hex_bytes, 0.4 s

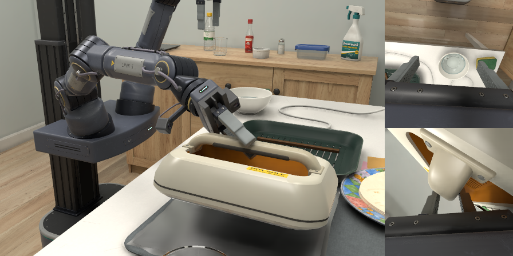R 94 248 621, 56 39 -73, 25 76 60, 34. L 52 110 1309, 0 100 0, 42 0 91, 110. Camera 396, 0 33 94, 100 0 0

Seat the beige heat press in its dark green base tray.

5D98A76A97FB80A7FDC78800800800800800800000
